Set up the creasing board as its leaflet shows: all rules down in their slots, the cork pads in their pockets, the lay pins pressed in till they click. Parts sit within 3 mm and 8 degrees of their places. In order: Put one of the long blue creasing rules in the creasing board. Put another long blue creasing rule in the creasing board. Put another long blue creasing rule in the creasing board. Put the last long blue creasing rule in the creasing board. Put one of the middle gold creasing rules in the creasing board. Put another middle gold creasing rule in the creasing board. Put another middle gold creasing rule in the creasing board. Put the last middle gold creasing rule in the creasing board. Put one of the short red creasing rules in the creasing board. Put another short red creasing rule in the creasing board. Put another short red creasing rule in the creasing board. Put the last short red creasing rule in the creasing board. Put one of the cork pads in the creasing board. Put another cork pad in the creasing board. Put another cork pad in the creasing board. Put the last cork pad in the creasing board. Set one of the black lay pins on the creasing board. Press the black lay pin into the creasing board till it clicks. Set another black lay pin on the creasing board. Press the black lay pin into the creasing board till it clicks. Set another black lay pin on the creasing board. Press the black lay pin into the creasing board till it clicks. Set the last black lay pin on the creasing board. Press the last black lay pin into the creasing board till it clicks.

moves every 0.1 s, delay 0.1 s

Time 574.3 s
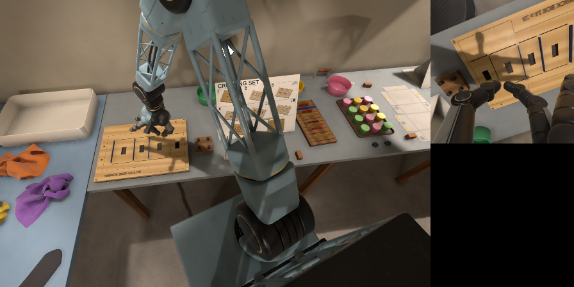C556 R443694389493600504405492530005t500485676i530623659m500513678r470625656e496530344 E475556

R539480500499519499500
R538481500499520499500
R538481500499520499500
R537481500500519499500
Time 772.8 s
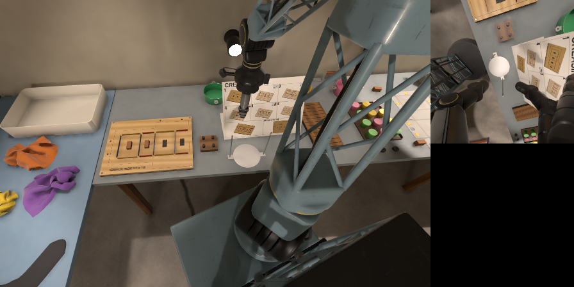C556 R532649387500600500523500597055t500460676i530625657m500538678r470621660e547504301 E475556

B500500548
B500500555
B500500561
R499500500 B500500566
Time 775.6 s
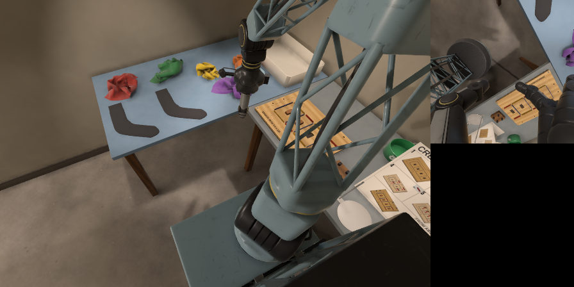C556 R532649387500600500523500597055t500460676i530625657m500538678r470621660e547504301 E475556

B484500498
B474500497
B465500496
B457500494
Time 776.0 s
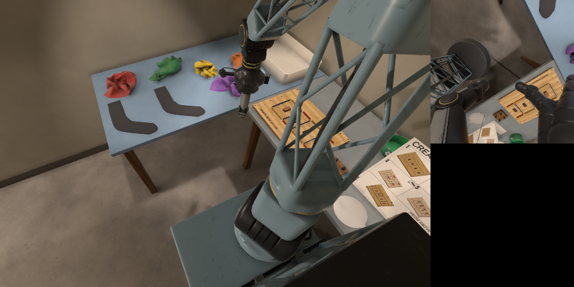C556 R532649387500600500523500597055t500460676i530625657m500538678r470621660e546504303 E475556

R501499499 B449500494
B443500493
B437500493
B432500492
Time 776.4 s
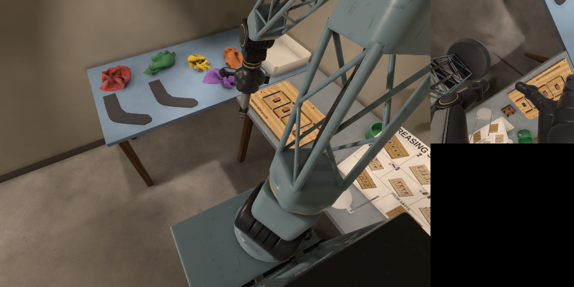C556 R532649387500600500523500597055t500460676i530625657m500538678r470621660e545504304 E475556

B428500492
B426501492
B426501492
B426500494
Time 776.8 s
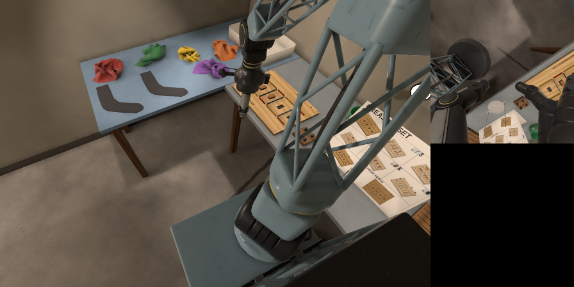C556 R532649387500600500523500597055t500460676i530625657m500538678r470621660e545504304 E475556

B428500494
B430501493
B435501492
B440500495
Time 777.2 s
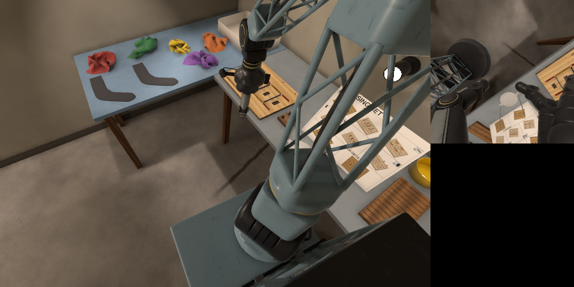C556 R532649387500600500523500597055t500460676i530625657m500538678r470621660e545504304 E475556

B447500496
B453500496
B462500496
B470500497
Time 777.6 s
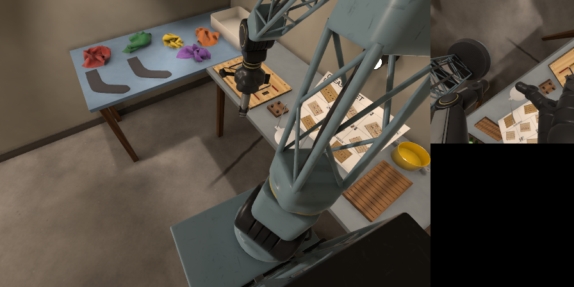C556 R532649387500600500523500597055t500460676i530625657m500538678r470621660e546504303 E475556

B480500497
B489500499
B497500498
B500500494
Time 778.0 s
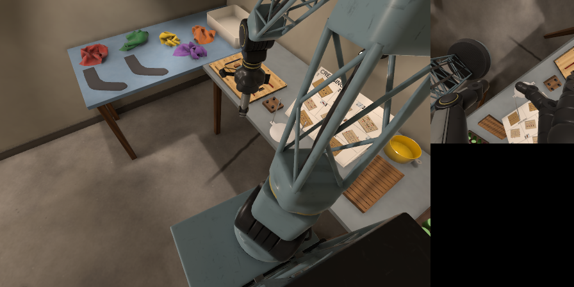C556 R532649388500600500523500597055t500460676i530625657m500538678r470621660e546504301 E475556

B501500486
B500500477
R501500500 B500500469
B500500461
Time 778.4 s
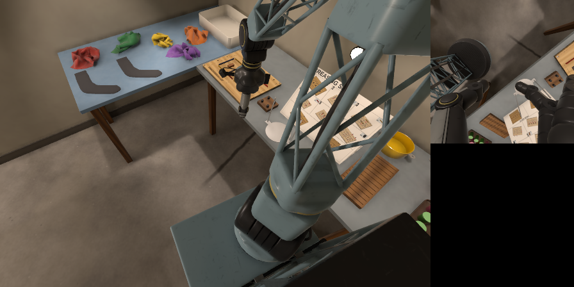C556 R532649387500600500523500597055t500460676i530625657m500538678r470621660e546504301 E475556

B501500454
B500500447
R501500500 B500500441
R501500500500501500500 B500500435
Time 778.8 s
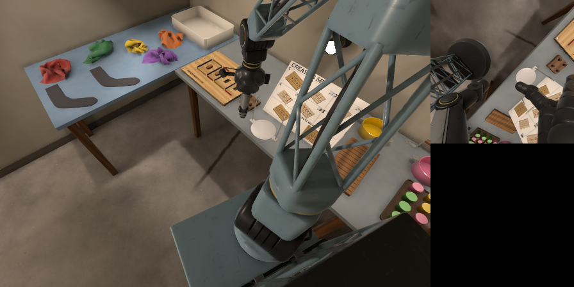C556 R532649387500600500523500597055t500460676i530625657m500538678r470621660e546504301 E475556

B500500430
B500500426
B500500423
B500500420
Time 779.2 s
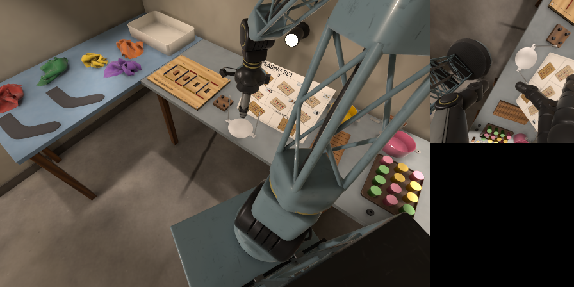C556 R532649388500600500524500597055t500460676i530625657m500538678r470621660e546504301 E475556

B500500417
B500500416
R501500500 B500500416
B500500417
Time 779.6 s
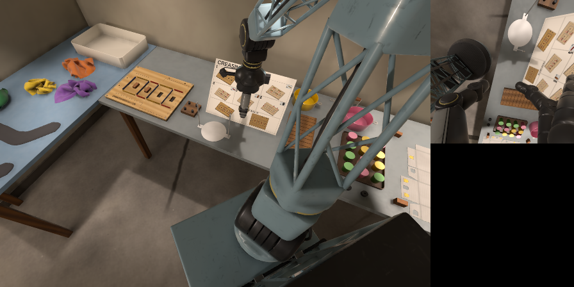C556 R532649388500600500524500597055t500460676i530625657m500538678r470621660e546504301 E475556

B500500418
B500500420
B500500422
B500500426
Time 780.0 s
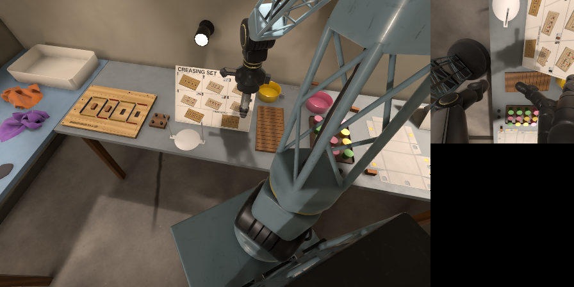C556 R532649388500600500524500597055t500460676i530625657m500538678r470621660e546504301 E475556

B499500431
B499500436
B500500441
R499500500 B500500447
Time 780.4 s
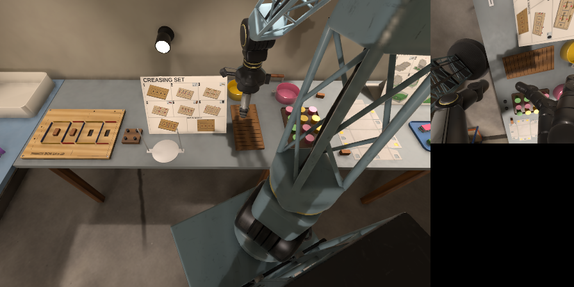C556 R532649388500600500524500597055t500460676i530625657m500538678r470621660e546504301 E475556

B500500454
B500500461
B500500468
R499500500 B500500476
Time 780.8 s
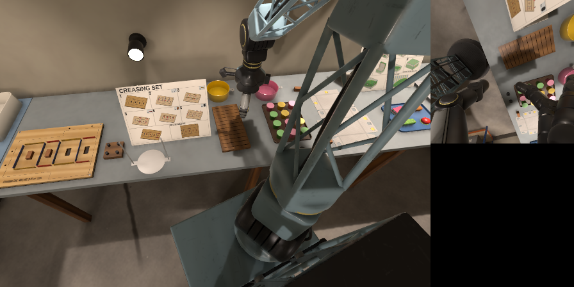C556 R532649388500600500524500597055t500460676i530625657m500538678r470621660e546504301 E475556

B500500485
B500500493
R499500500
hold
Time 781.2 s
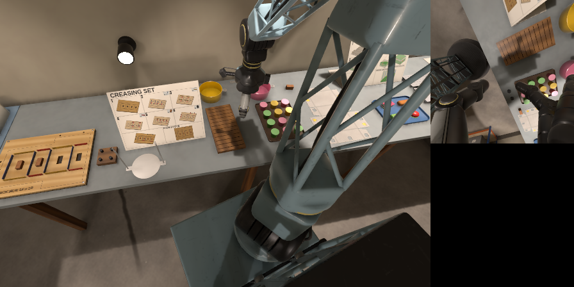C556 R532649388500600500524500597055t500460676i530625657m500538678r470621660e547504301 E475556

R499500500500499500500
hold
hold
hold
R508499510t500498500m500502500
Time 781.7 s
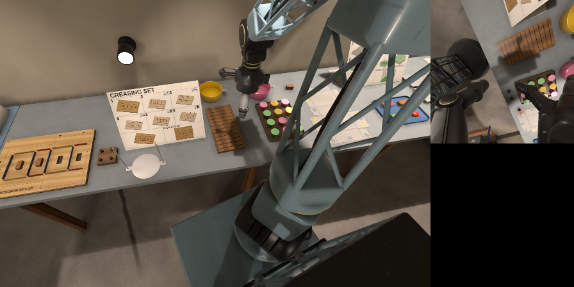C556 R532649388500600500523500597055t500460676i530625657m500538678r470621660e547504301 E475556

R516498521500501500500
R526497533500505501500
R531497539501508501500
R534496543501510501500
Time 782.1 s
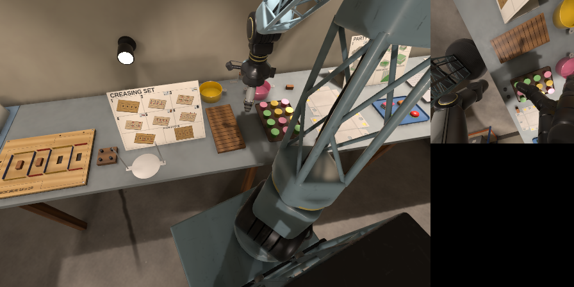C556 R539648397499600500527501596058t500459676i530625657m500540678r470621660e551506306 E475556

R535496544501510501500
R536496546501511502500e527514527
R536496545502511502500e526515526
R536496545502512501500e523516526
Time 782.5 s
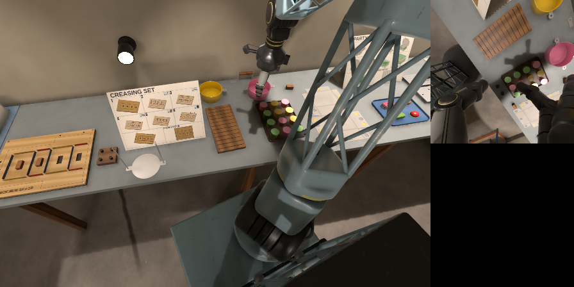C556 R553647416496600501541501591058t500458675i530625657m500540678r470621660e562511318 E475556

R536496545502512501500e520516526
R535497546503513501500e519518526
R536500545503513501500e519519527
R535505544503513501500
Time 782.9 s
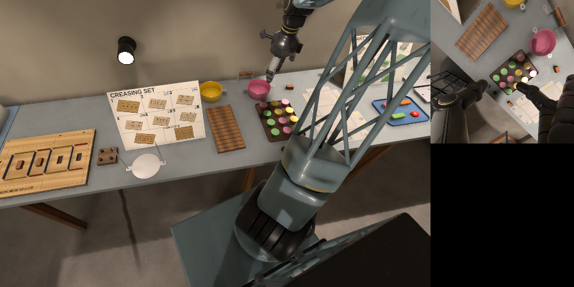C556 R568645434494600504556500583058t500458675i530625657m500540678r470621660e571518329 E475556

R534511544502513501500
R532520542503513501500
R531527540503513501500
R529532537503513501500
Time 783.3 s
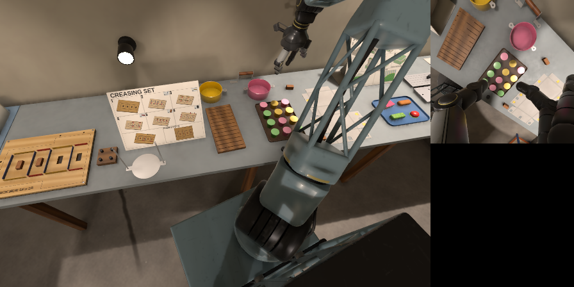C556 R582651452493600507571500571058t500458675i530625657m500540678r470621660e578528342 E475556

R528535536503514500500e515532530
R527537535503514500500
R526537535504513500500
R526537535504513500500
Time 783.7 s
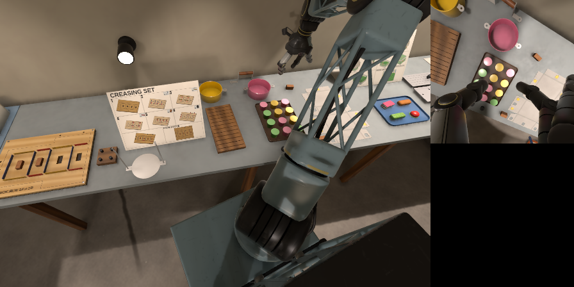C556 R593666467494599510583499556058t500458675i530625657m500540678r470621660e584542356 E475556

R526537534504513500500
R526537535503513500500
R526537535503513500500
R526538535504512500500
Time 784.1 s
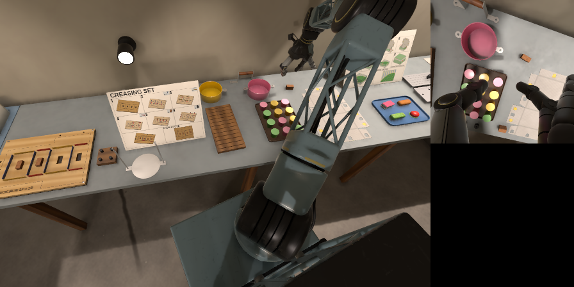C556 R605681481495599514592499540058t500458675i530625657m500540678r470621660e588558368 E475556

R527538535504512500500
R526538534504511500500e507551524
R525539533503511499500e505554523
R522540530503510499500
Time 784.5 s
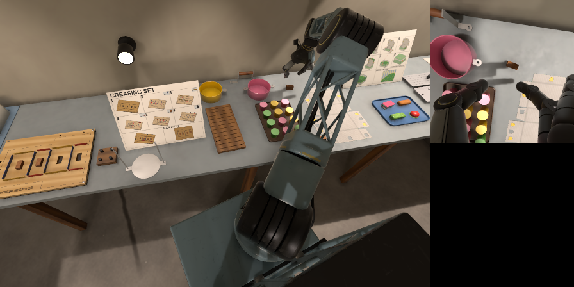C556 R616696495497598518597498524058t500458675i530625657m500540678r470621660e590578379 E475556

R518538525503509499500
R512533518
R508525511502503499500
R503516505
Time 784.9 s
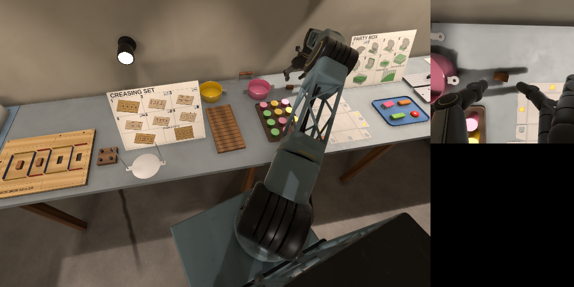C556 R623711504500598520599497514058t500458675i530625657m500540678r470621660e590600387 E475556

R500509502
hold
R499501500
R500500500
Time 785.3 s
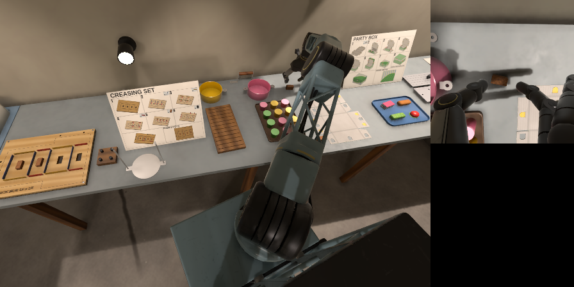C556 R623715505500598521599497513058t500458675i530625657m500540678r470621660e590605388 E475556

R500500500
hold
hold
R498507500500504500500
R497514499500509500500
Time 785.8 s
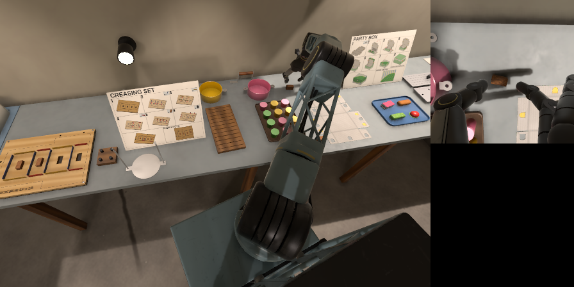C556 R623715505501598521599497513058t500458675i530625657m500540678r470621660e590605388 E475556

R496519499500512500500
R498518500501512500500
R499517499500508500500
R499515499
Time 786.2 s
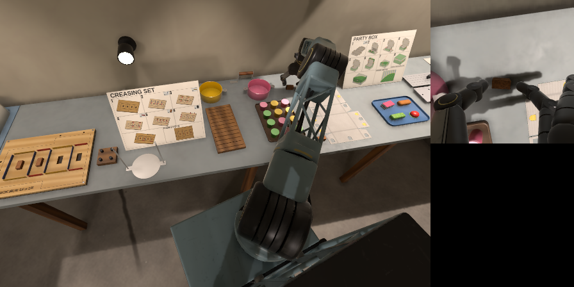C556 R622722505503598521600497497058t500458675i530625657m500540678r470621660e588607389 E475556

R499508500500501500500
hold
hold
R500500500t500501500m500499500r500503497
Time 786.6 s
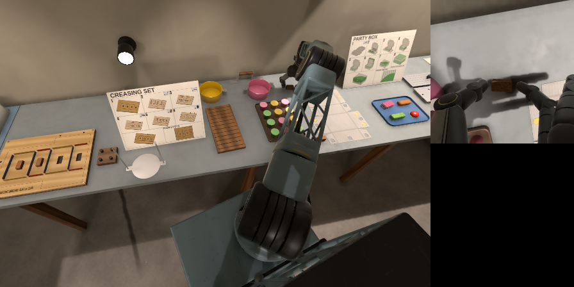C556 R622725505504598521600497495058t500458675i530625657m500540678r470621660e587610390 E475556

Rt500504500m500496500
hold
Rt500504500m500496500r500504496
Rt500504500m500496500
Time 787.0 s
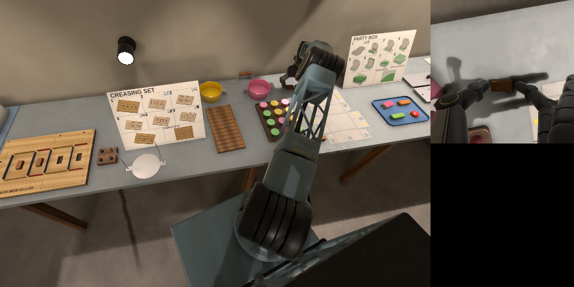C556 R622725505504598521600497495052t500461676i530625657m500537678r470620661e587610390 E475556

Rt500504500m500496500
Rt500504500m500496500
Rt500504500m500496500
Rt500504500m500496500
